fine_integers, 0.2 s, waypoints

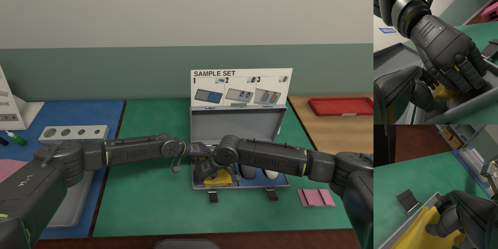R 370 -81 27, 4 -22 -97, -20 95 -23, 33, tips 12 17 104, 17 62 105, 3 62 105, -11 62 102, -23 63 92. L 449 -65 27, 5 -22 -97, -20 95 -22, 33, tips 13 -17 105, 17 -62 105, 3 -61 106, -11 -61 102, -24 -62 92. Base. Head 0 52. Camera 129 -1 684, 61 0 -79, 0 -100 0
36957,-8057,2697,-3168,30847,-3537,3269,1240,1651,10441,1744,6163,10547,313,6198,10516,-1075,6157,10225,-2282,6287,9201,44865,-6480,2673,-3140,30819,-3475,3259,1253,-1651,10483,1734,-6211,10546,321,-6127,10570,-1060,-6096,10229,-2362,-6240,9170,0,0,0,0,9091

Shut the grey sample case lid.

36857,-7538,2736,-3157,30846,-3538,3210,1250,1671,10440,1742,6125,10539,344,6191,10573,-1071,6103,10219,-2280,6344,9200,44794,-6095,2733,-3140,30824,-3478,3294,1233,-1628,10443,1718,-6212,10547,322,-6188,10570,-1053,-6154,10222,-2333,-6402,9140,-6,10,0,-19,9087
